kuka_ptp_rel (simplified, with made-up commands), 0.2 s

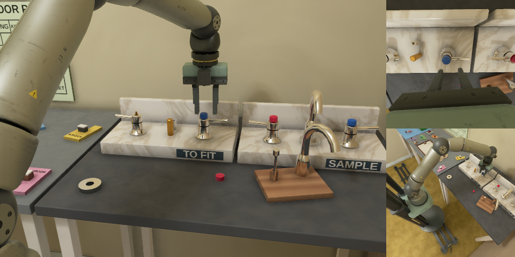R joints 6 43 -19 71 14 68 -30, 641 -182 132, 0 0 -100, 9 -100 0, 36. Torso joints 474. Base. Camera -247 -346 460, 90 20 -39, 21 -98 -3

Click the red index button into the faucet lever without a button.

PTP_REL {A1 1.20, A2 -3.71, A3 -0.13, A4 8.44, A5 -0.40, A6 -4.70, A7 -2.90}
GRIP(36.0)
